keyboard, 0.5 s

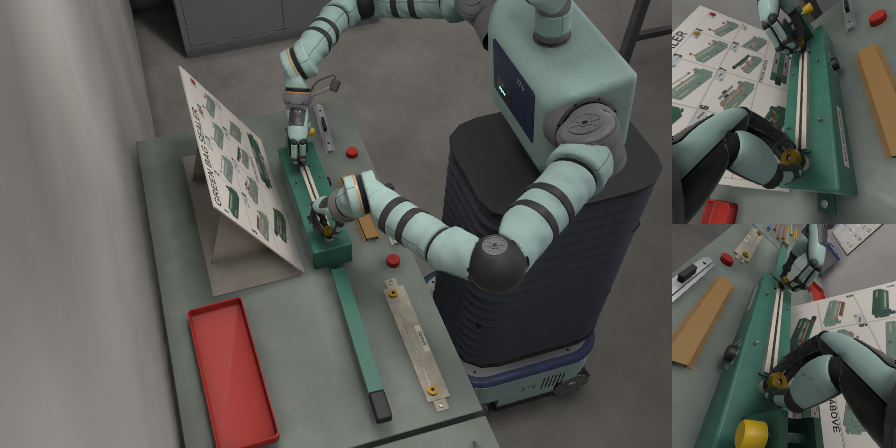R -105 1157 1177, 0 100 1, -14 1 -99, 15, tips 13 26 104, 18 53 105, 4 53 105. L -43 1157 960, 1 100 -1, 79 -2 -62, 14, tips 11 -26 105, 19 -53 106, 3 -52 105. Base. Camera 1245, -2 76 64, 100 3 0

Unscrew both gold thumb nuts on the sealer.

R> w1 q60 x14 L> a1 q60 x13
